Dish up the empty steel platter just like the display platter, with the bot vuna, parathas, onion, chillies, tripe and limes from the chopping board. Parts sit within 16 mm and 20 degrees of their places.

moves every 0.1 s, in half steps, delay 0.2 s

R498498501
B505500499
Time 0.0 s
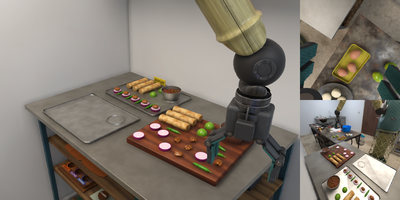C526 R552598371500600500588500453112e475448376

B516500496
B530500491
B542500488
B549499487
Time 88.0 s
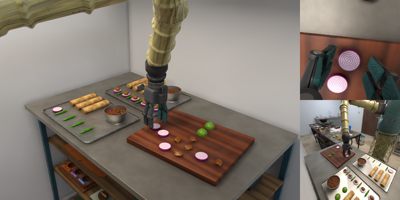C526 R509644503499600500577501563061e512503416

hold
hold
R496498501
hold
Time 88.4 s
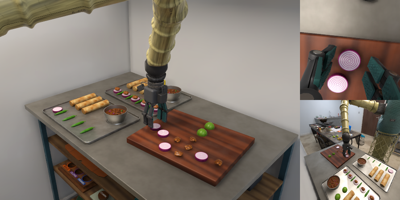C526 R509644503499600500577500563061e512503416

hold
hold
R499514498
R501526497
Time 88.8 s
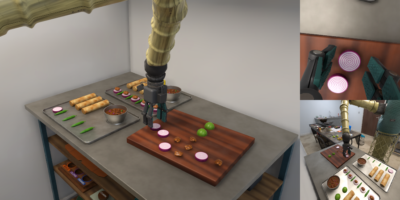C526 R508644503499600500577500563061e512502416

R499526498
R498520501
Re501508502
hold
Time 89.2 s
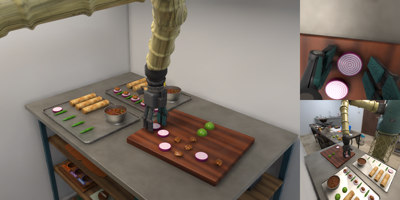C526 R508649502499600500577501563061e512505418

R499498498
R500500500499500498482
hold
hold
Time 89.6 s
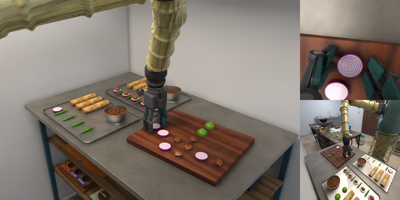C526 R508649502500600500577500563061e512506418

hold
R497496499
R497480499
R492462503e501478485
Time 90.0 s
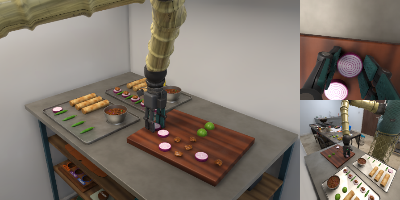C526 R508649502500600500577500563044e512506418

R472452510e497470491
R446452516e489464506
R424462526500498500500e480464528
R407476531e475474544
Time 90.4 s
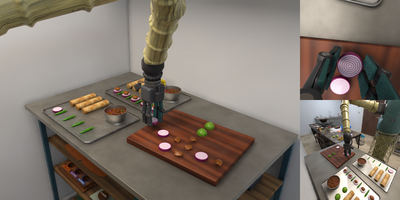C526 R504641504500600500577500563044e511501417

R400488534e471484556
R399496532e466486562
R399500532501498502500e464490563
R398500535e460488564
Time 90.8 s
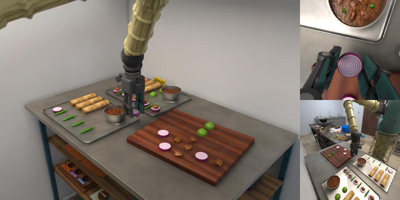C526 R484637510501600500577500564044e506495425

R398498535500498500500e459492565
R397498533e458496563
R399500532e455496562
R400500534501498502500e450496563
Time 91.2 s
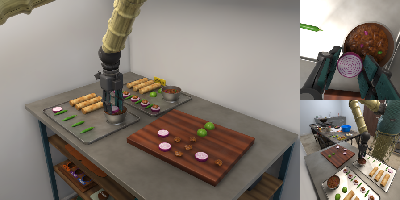C526 R462637518500600500576500565044e497492440

R400498534e447498562
R399498532500498500500e446500560
R399500532e445504561
R400502534500498500500e442506560
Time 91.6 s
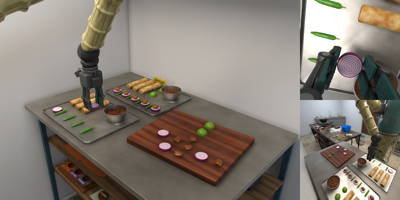C526 R439637525500600500575500566044e486491454

R400510534e440512558
R403518531e441518556
R418532526501498502500
R437544521
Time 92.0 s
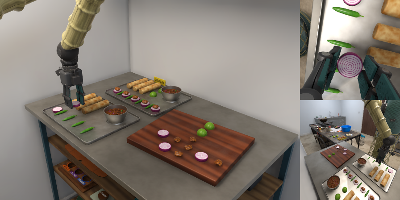C526 R417638533500600500575500567044e473493468

R464548512
R485540505
R496522501
hold
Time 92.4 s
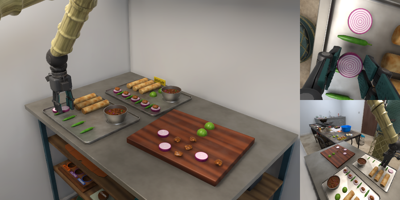C526 R405648537500600500574500567044e462500478

hold
hold
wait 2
R501500497
hold
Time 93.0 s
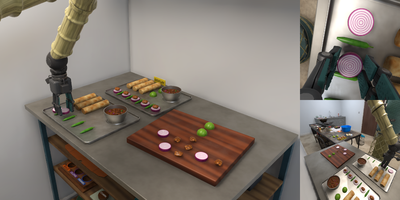C526 R405649537500600500574500567044e461502479

hold
hold
R499514503e497514505
R499526503e496524508
R498528501e496522508
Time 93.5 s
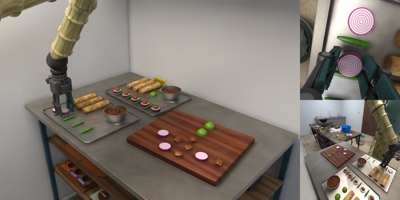C526 R405649536500600500574500567044e462502479

R500518500499500498509e497514505
R500508500
hold
hold
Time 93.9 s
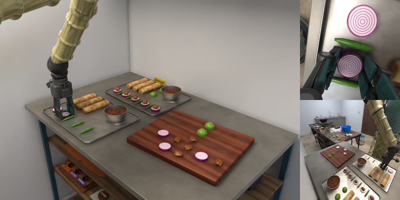C526 R405655537500600500574500567044e461506481

R500498500
R500480500
R504460499500500500508
R516444492
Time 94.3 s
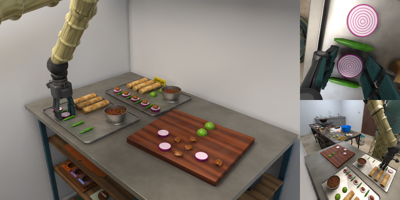C526 R405654537500600499574500567053e461506481

R533438485e536454463
R557444476e554458448
R580458467501500502500e560464442
R593474462e564472438
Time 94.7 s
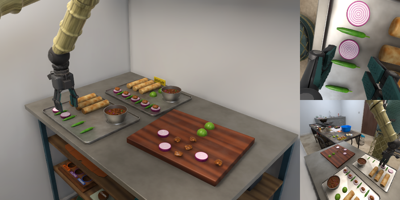C526 R410642534501600500574500567061e465497476

R596486459500502500500e562484439
R596496459e561492437
R596498459e557498438
R598500458497502499500e555498437
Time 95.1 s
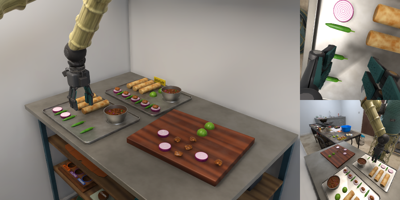C526 R431637526500600501575500567061e478491462

R596500459e552498436
R596500459500502500500e550500435
R596500459e547500433
R598500458e547504432
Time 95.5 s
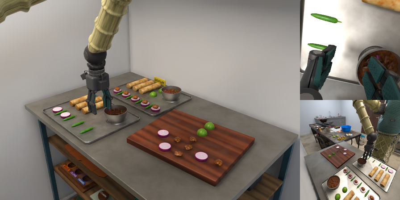C526 R453637517500600500575500566061e491491448

R596498459499502498500e544508430
R596500459
R596500459
R597498461500502500500e534510432
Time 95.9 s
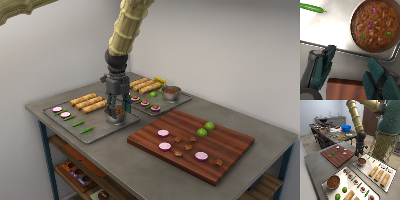C526 R474637507500600500576500565061e502491432

R596500459e534516432
R596502459e529514435
R595506462499502498500e524516441
R585512465e521522451
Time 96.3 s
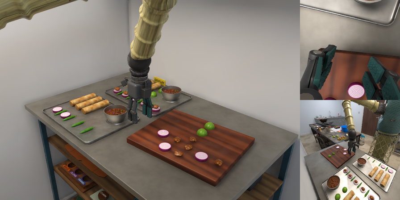C526 R496637498500600500577500564061e509494416

R572518469
R552524478
R530526488
R511516496
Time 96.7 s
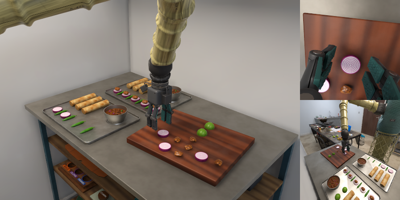C526 R514640491500600500577500564061e514498405

hold
hold
hold
hold
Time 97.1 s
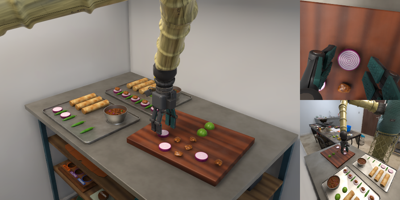C526 R517644490500600500577500564061e515501405

hold
hold
R496498501
hold
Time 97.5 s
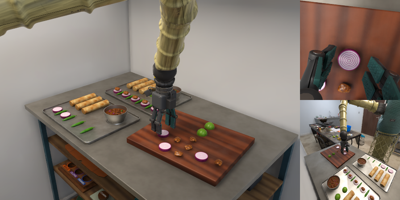C526 R517644490500600500577500564061e515501405

hold
R500500500
hold
R499508498
R499522498
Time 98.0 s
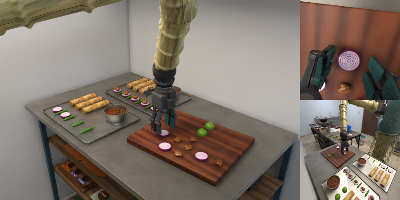C526 R516643490500600500577500564061e515500405

R499528498
R499524498
R499514498e504516499
Re503510497
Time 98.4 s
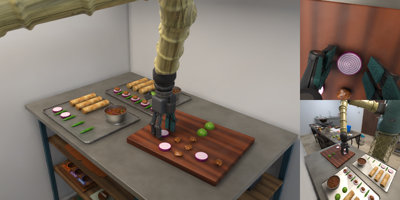C526 R517648490500600500577500564061e515503407

hold
R498498501500500500482
hold
hold
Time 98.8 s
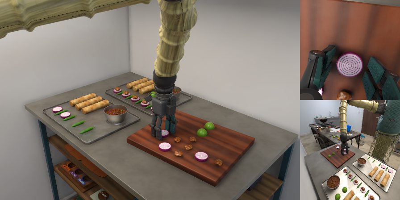C526 R517649489500600500577500564061e515504407

hold
R498498501
R496482501
R492464503
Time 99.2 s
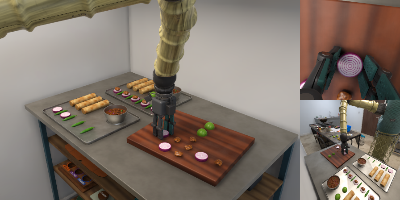C526 R517649489500600500577500564044e515504406

R475452508
R455450515
R428462524500498500500e486470522
R412474532e481474538
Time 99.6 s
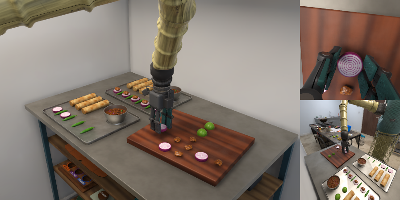C526 R513642491500600500577500564044e515500405

R404486535500496500500e477480552
R404494535e475484557
R401498531498498501500e472488562
R403498533498496501500
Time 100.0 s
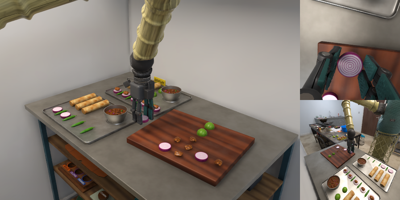C526 R494637497501600500576499565044e510493413

R404498535501496502500
R401500533e466494562
R401500533500498500500e464496563
R403500531500496500500e459496567
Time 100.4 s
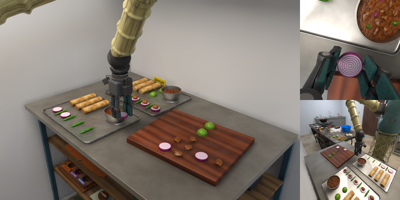C526 R472637505500600500574500567044e503490428

R403500533e457496565
R403500533500496500500e454498564
R401500533e453500562
R403502533501498502500
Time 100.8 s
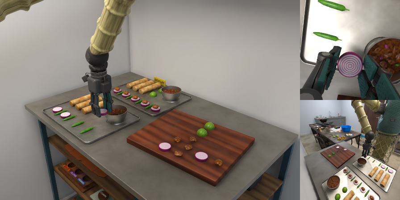C526 R451637512501600500573500569044e494489443

R405510532501496502500
R409520531e444516565
R422534526500498500500e452530558
R442544522500498500500e464536548
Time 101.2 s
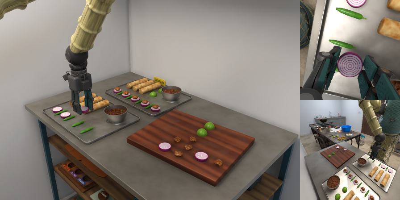C526 R429639519500600500571500571044e482489458

R466544512501498502500
R485536505
R496522499
hold
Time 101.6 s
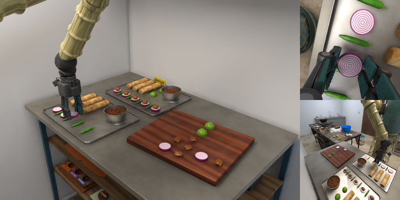C526 R418648523500600499570500571044e474497469

hold
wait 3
R502500499
hold
hold
